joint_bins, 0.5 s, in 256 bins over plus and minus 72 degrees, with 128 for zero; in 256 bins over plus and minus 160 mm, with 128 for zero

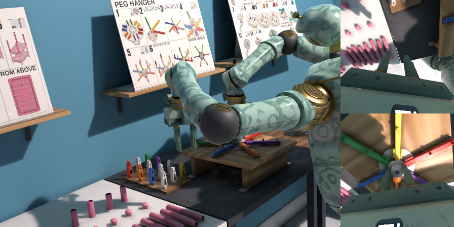R joints 132 -8 -111 88 142 -81 124, 448 96 128, 0 0 -100, -26 -96 0, 30. L joints 138 84 -105 120 148 -130 53, 413 407 192, 0 0 -100, -50 -86 0, 36. Torso joints 187. Base. Camera -442 1325 610, 68 -69 -24, -72 -69 -9

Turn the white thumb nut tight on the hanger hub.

144 120 110 128 145 148 202 56 128 128 128 128 128 128 128 83 128 128 128 128
